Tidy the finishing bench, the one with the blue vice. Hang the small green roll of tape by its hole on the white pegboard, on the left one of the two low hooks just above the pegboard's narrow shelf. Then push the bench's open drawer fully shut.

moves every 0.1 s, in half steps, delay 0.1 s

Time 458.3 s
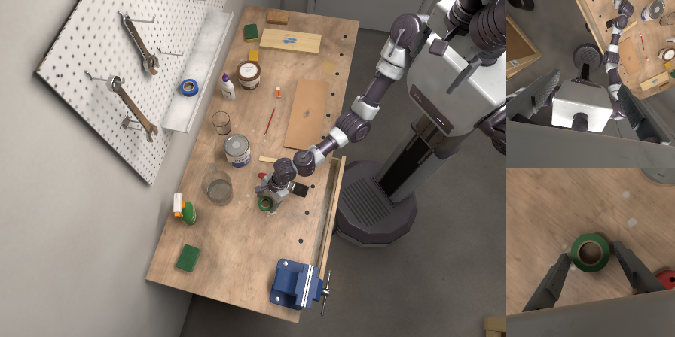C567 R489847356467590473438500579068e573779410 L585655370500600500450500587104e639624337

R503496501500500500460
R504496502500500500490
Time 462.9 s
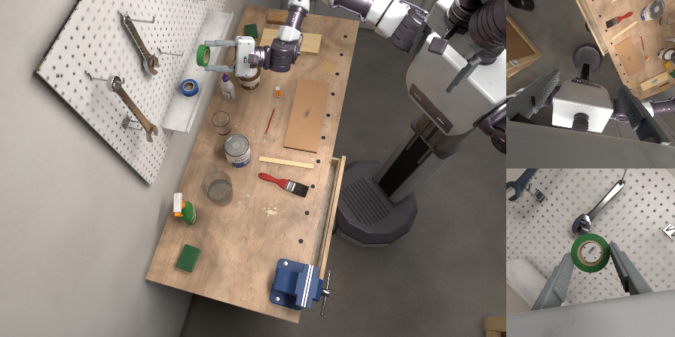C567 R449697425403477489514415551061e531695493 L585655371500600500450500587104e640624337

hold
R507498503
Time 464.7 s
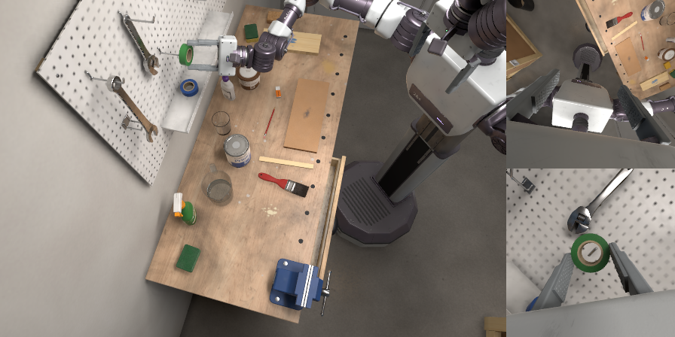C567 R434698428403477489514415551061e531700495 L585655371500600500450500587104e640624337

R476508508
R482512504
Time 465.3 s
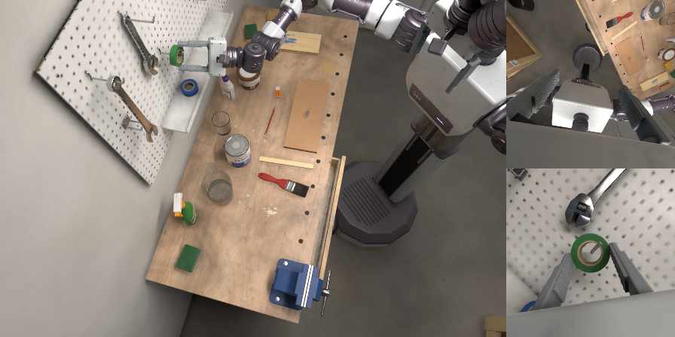C567 R427702430403477489514415551061e530702492 L585655371500600500450500587104e640624337

hold
hold
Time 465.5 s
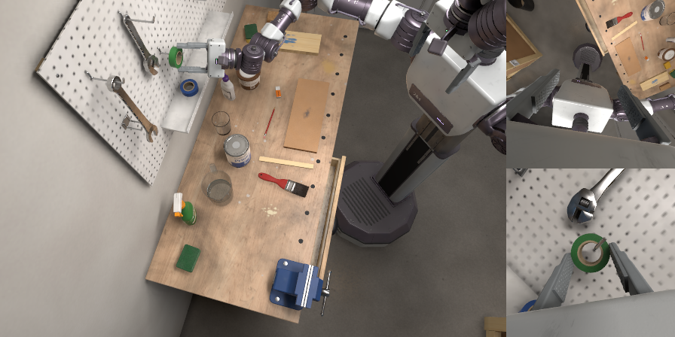C567 R426704430403477489514415551061e529703492 L585655371500600500450500587104e640624337

hold
hold
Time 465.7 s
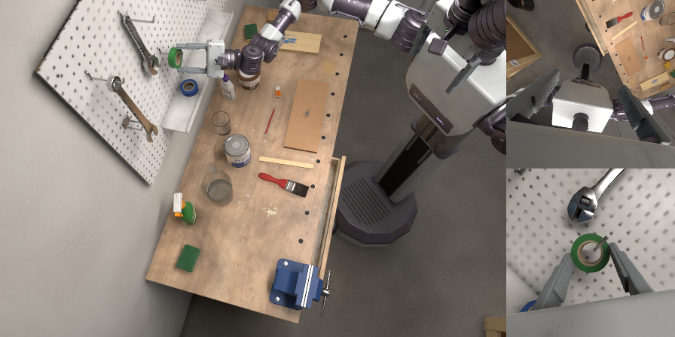C567 R426704430403477489514415551061e530703492 L585655371500600500450500587104e640624337

hold
hold
R503498498
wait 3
R503498498500500500529
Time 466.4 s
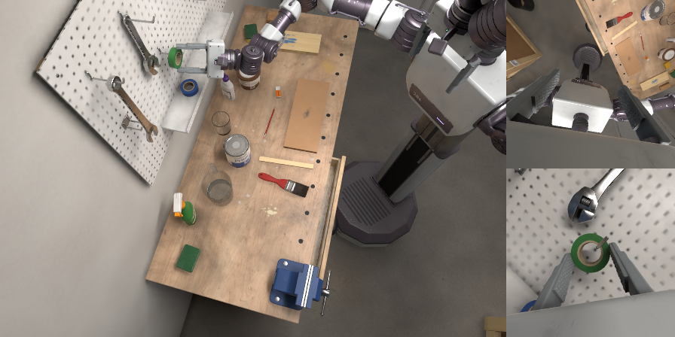C567 R426704430403477489514415551061e529703492 L585655371500600500450500587104e640624337

hold
hold
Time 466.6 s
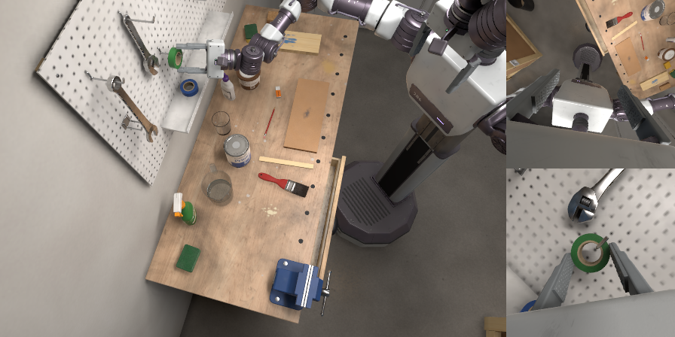C567 R426704430403477489514415551061e529703492 L585655371500600500450500587104e640624337

R506496499
hold
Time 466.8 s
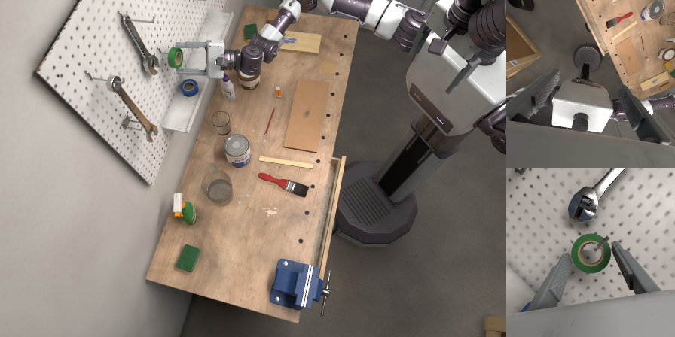C567 R426704430403477489514415551078e529703492 L585655371500600500450500587104e640624337

hold
hold
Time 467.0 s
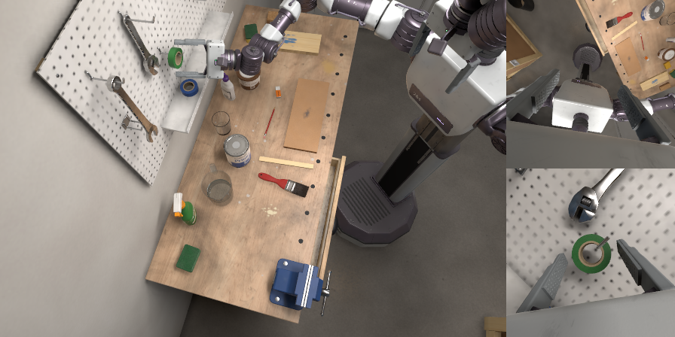C567 R426704430403477489514415551090e529703492 L585655371500600500450500587104e640624337

hold
R511496498
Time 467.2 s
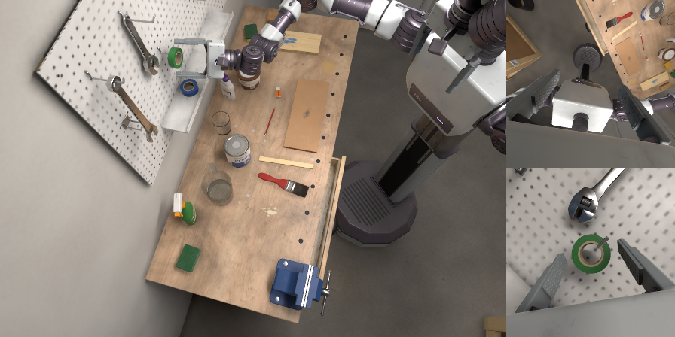C567 R426704430403477489514415551090e529703492 L585655371500600500450500587104e640624337

R521498496
R539498490e501492502
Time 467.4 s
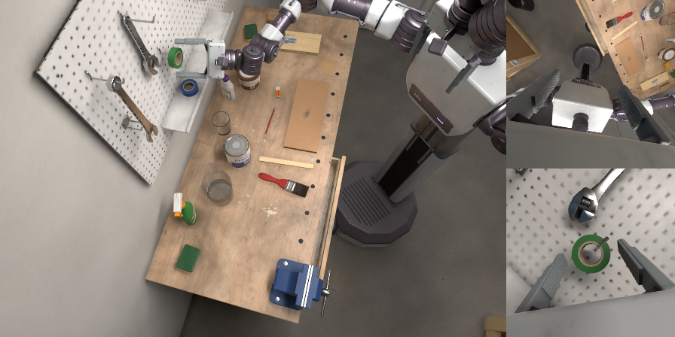C567 R427704430403477489514415551090e530703492 L585655371500600500450500587104e640624337

R559498485e501498506
R573496478e500510504
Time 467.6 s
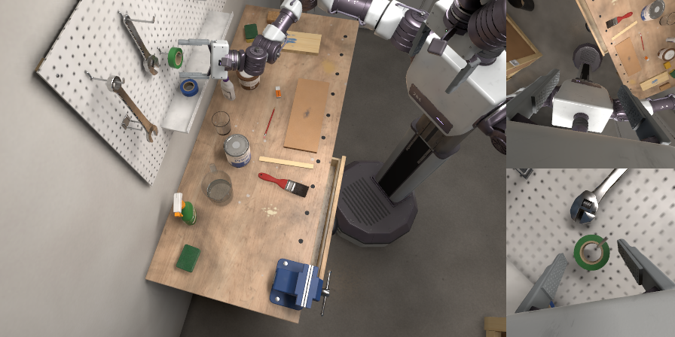C567 R432704428403477489514415551090e530702493 L585655371500600500450500587104e640624337

R584496476
R586496475
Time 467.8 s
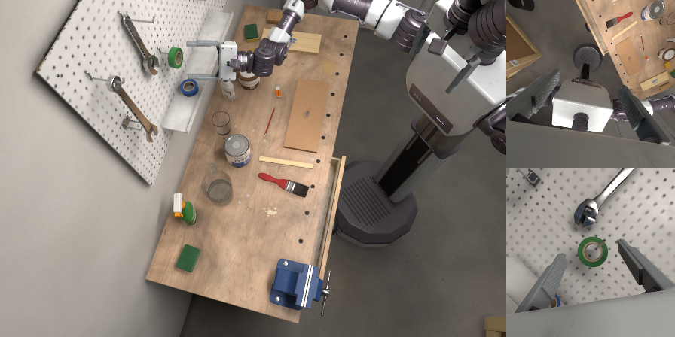C567 R439704426403477489514415551090e530704494 L585655371500600500450500587104e640624337

R584498476e485518479
R572500479e485532472
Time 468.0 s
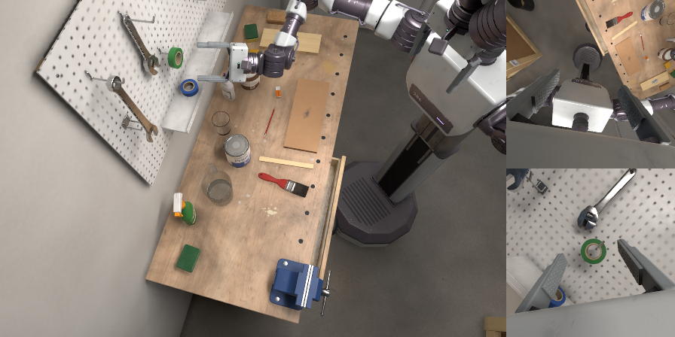C567 R447703424403478489514415551090e530705492 L585655371500600500450500587104e640624337

R556500484e485538472
R537498491e489532479
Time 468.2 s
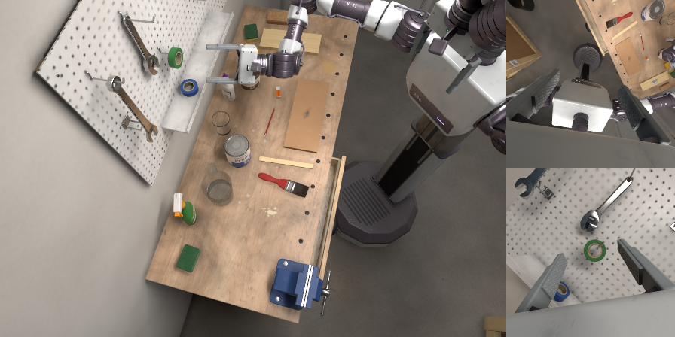C567 R452704423403478489514415551090e529706491 L585655371500600500450500587104e639625337

R520498495
hold
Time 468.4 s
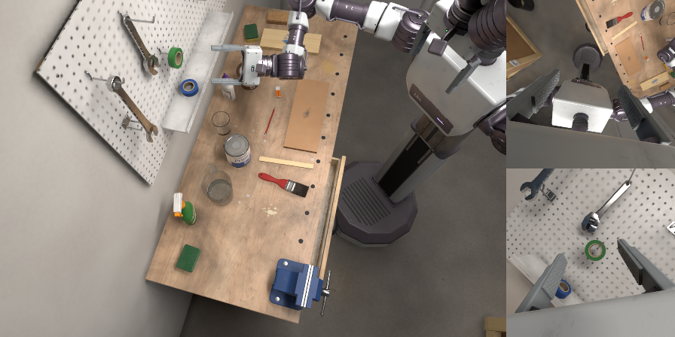C567 R454704422403478489514415551090e528710489 L585655371500600500450500587104e639624337

hold
hold
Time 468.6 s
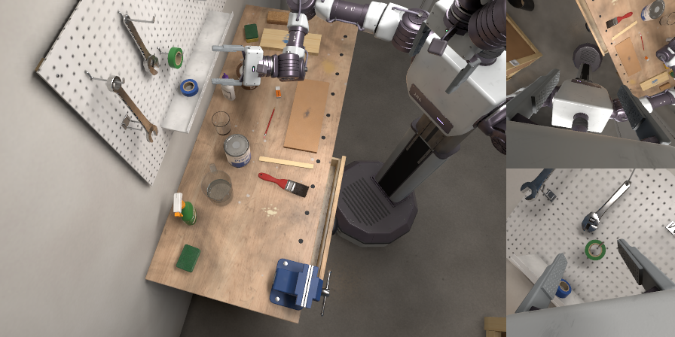C567 R455704422403477489514415551090e528710488 L585655371500600500450500587104e640624337

R506496499
hold
L498508497502498496460
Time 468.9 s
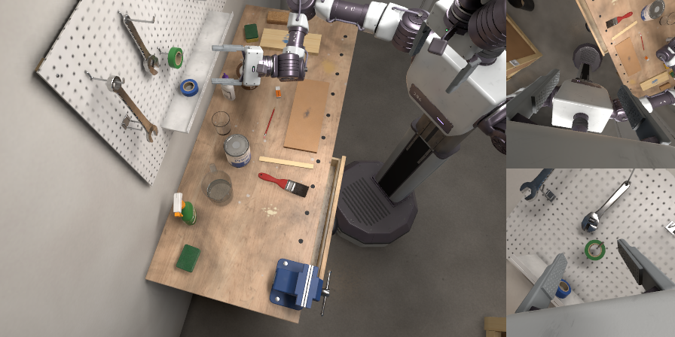C567 R455704422403477489514415551090e528710488 L585655371500600500450500587104e640624337

L486524497506494491460
L468544494511490484460
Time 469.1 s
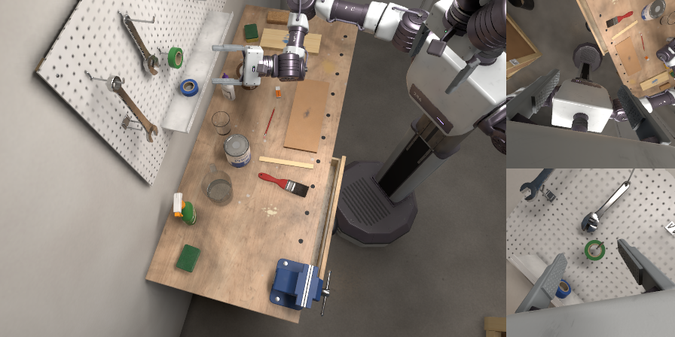C567 R455703422403477489514415551090e528710488 L584656371503600502449500586099e638625336

L454562491516486476460
L447574486520484471460
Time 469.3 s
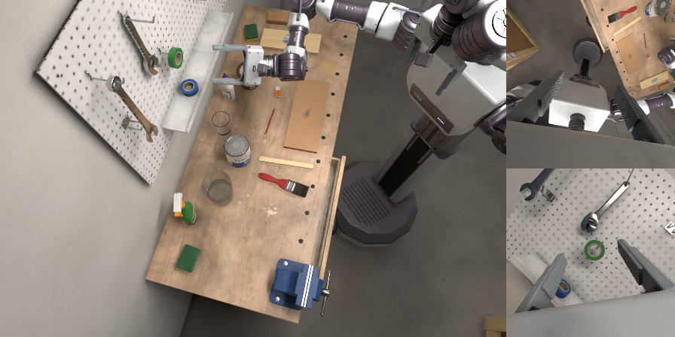C567 R455703422403477489514415551090e528710488 L580662370510599506445500584082e632628334

L447582483523482472460
L454584484525480475460e435548460
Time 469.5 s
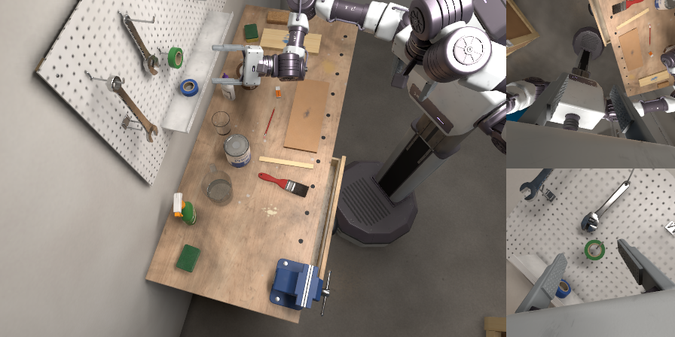C567 R454704422403477489514415551090e528710488 L573670369519597514440500580064e624632331

L460586485526478477460e442550460
L465588486527476479460e447552460
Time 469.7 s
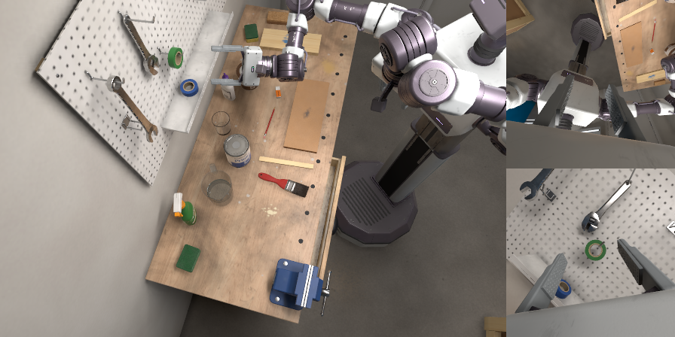C567 R454704422403477489514415551090e528710488 L569678367526594524435499576046e619636327

L464594487527476479460e447556460
L465600489526474481463e452554464
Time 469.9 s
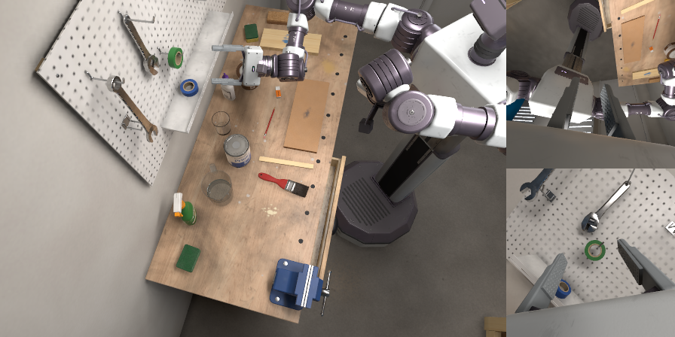C567 R455703422403477489514415551090e528710488 L565687366530589535428497570028e614641323

L465604489527472483500e456554466
L472600489524474485500e464546473
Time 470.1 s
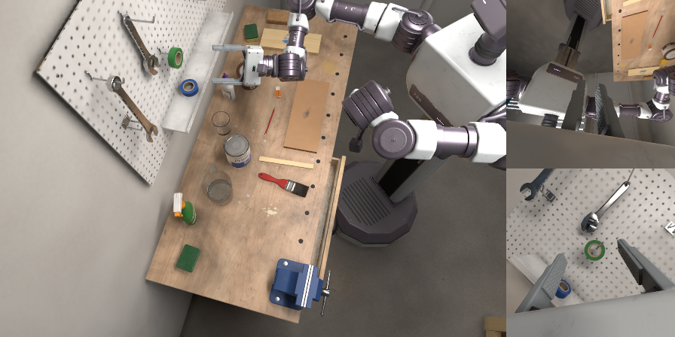C567 R455704422403477489514415551090e528710488 L561697365532583545422496563010e610646320

L480588491521476489500e474536481
L487580494518478491500e490524480
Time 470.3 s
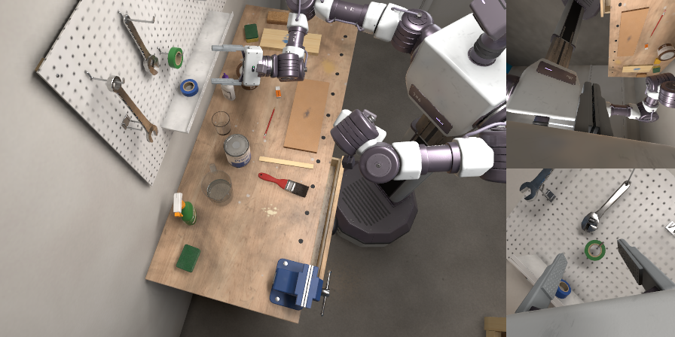C567 R454704422403477489514415551090e528710489 L559704364533579552418496558000e609648319

L491582496518476491500e498524471
L491598494518472491500e498540454
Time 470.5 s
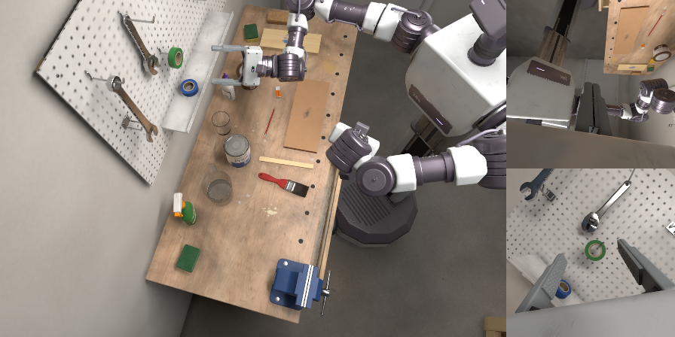C567 R454704422403477489514415551090e528710489 L557714364531573561413495549000e608651316

L489610490519468493500e492556446
L488618489519466493500e493570439
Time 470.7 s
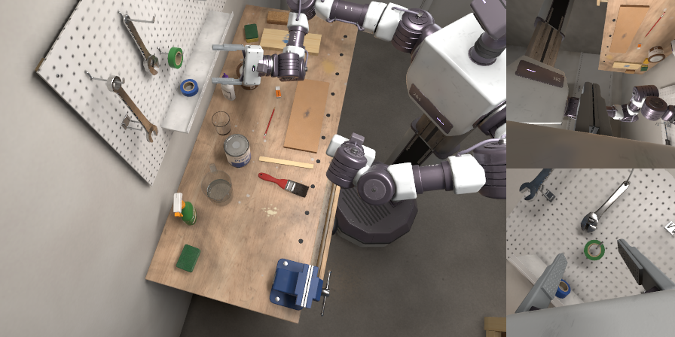C567 R455704422403477489514415551090e528711489 L556725364526568568408495540000e608655311

L491618489518464491500e496580432
L498620489516462492500e504588427
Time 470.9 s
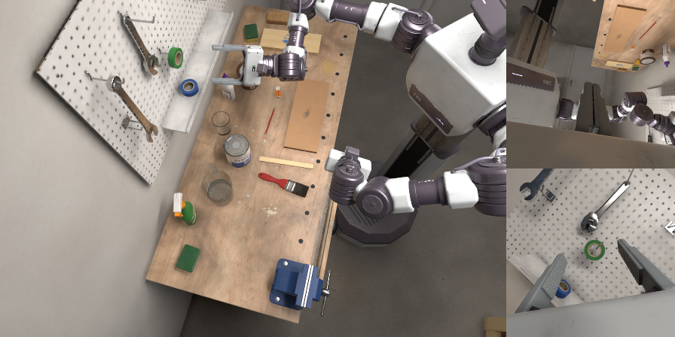C567 R454704422403477489514415551090e528710488 L554736363520563575404496529000e607663304

L504618491513460494500e513594426
L510618489511460495500e523600427
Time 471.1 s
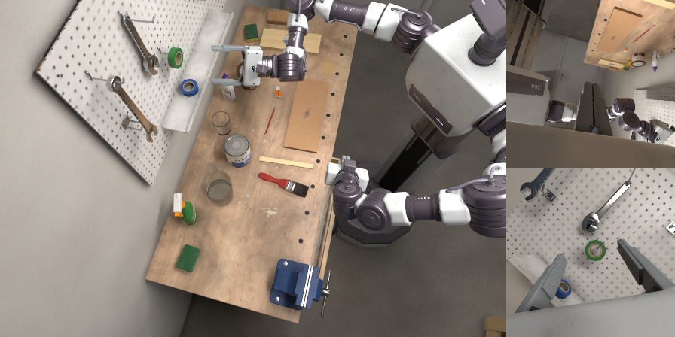C567 R454704422403477489514415551090e528710489 L554748362511558580401498516000e609671297

L513616487511460495500e531610429
L514616482510460494500e541620433
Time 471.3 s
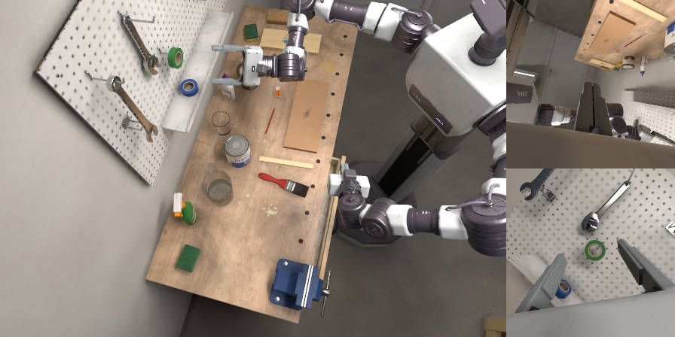C567 R455704422403477489514415551090e528710489 L555759361502555583400499503000e612681290

L515616479508458495500e553626437
L516616476507458496500e561630443
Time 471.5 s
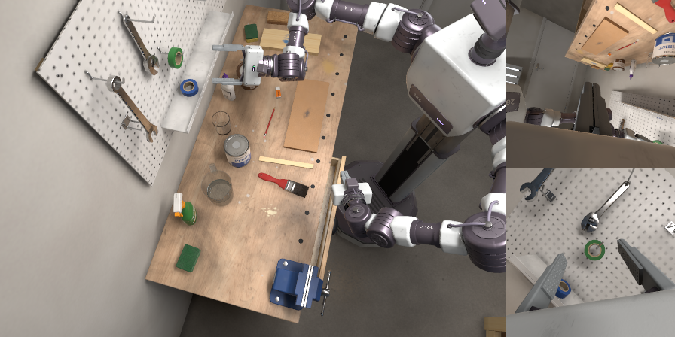C567 R455704422403477489514415551090e528711489 L556771359492552585401502489000e616693284

L521616473507458496500e568636453
R506498499 L524614471507460496500e572630467
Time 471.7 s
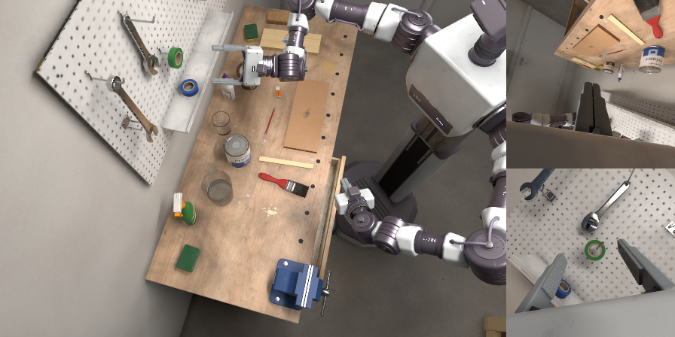C567 R454703422403477489514415551090e528710488 L557782356480551584403503475000e623706279

L526618470505458497500e570616480
L525614468505458497500
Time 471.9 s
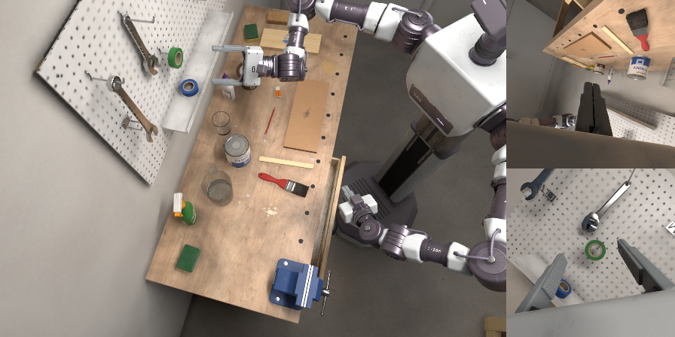C567 R455704422403477489514415551090e528711489 L560794353470549582407506463000e630718276

L525614468505458497500
L527616467502458496500
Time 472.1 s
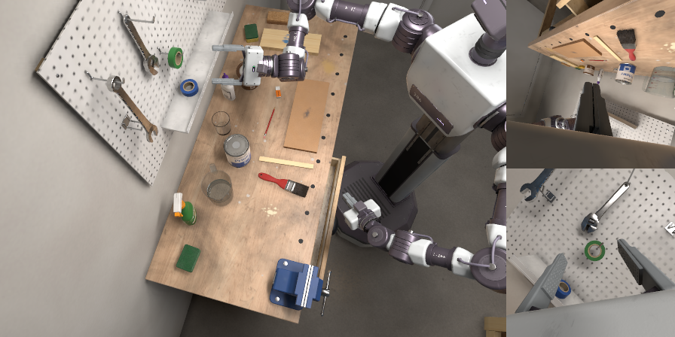C567 R455704422403477489514415551090e528710488 L562805350460548578413508451000e636726276

L527616467501458497500
L528616469500458496500
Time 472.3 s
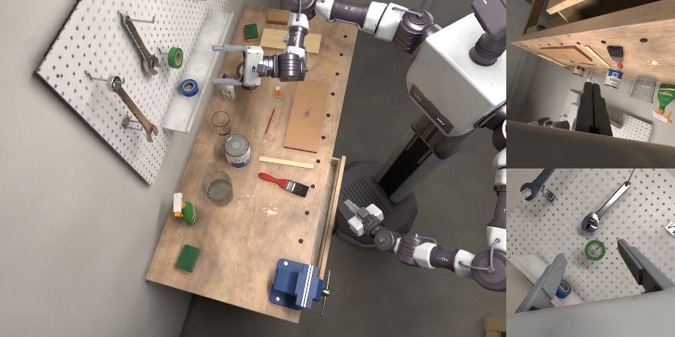C567 R455704422403477489514415551090e528710488 L564813348452549573419509442000e638730276

L528618473497458495500
L527618476493460493500e523580530
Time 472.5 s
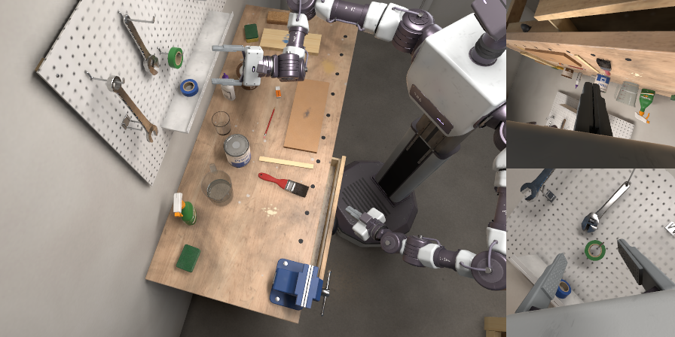C567 R455704422403477489514415551090e528710488 L567828344442550564431510429000e645742279

L525620480490460492500e515578535
L524624482488460491500
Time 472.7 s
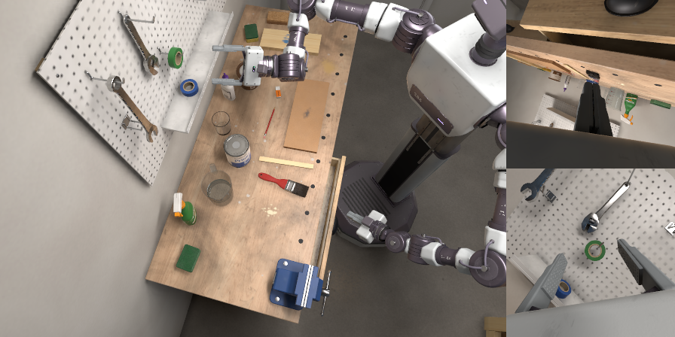C567 R455704422403477489514415551090e528710488 L569839342436554554441510420000e647750282

L522624486486460492500
L518624487485460491500
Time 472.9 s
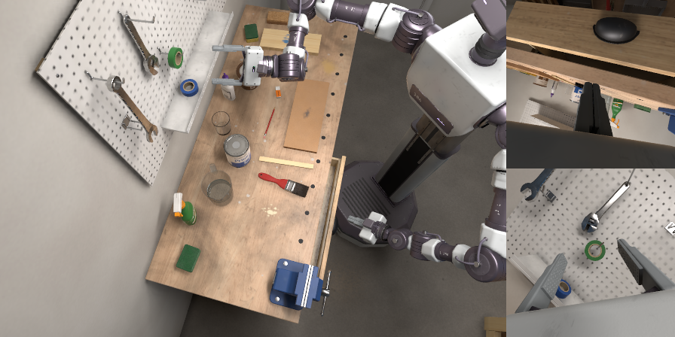C567 R455704422403477489514415551090e528710488 L571851340431558543452508413000e649758286

L513620487486462492500
L508610486487464494500
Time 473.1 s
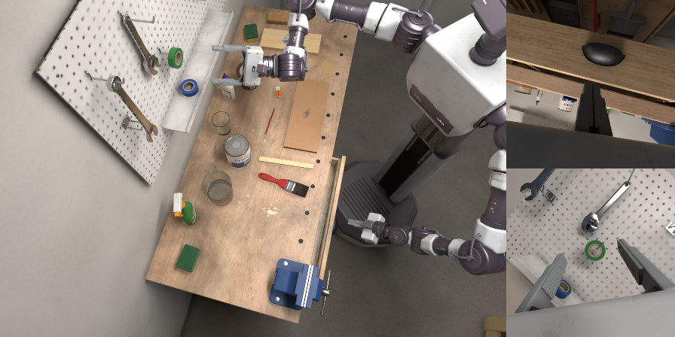C567 R455704422403477489514415551090e528710488 L573863339428562531463505407000e650767293

L503592486491470496500
L498566489493476500500
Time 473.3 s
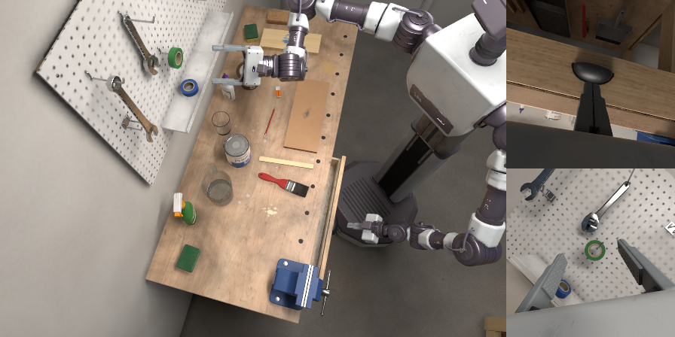C567 R455704422403477489514415551090e528710488 L574873337426564522473502404000e650774300

L497538492496484500500
L499516498
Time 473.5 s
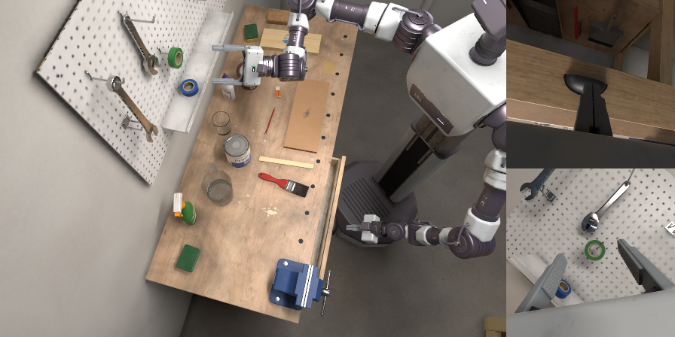C567 R455704422403477489514415551090e528710488 L573878337425564516479500402000e650778305

hold
hold
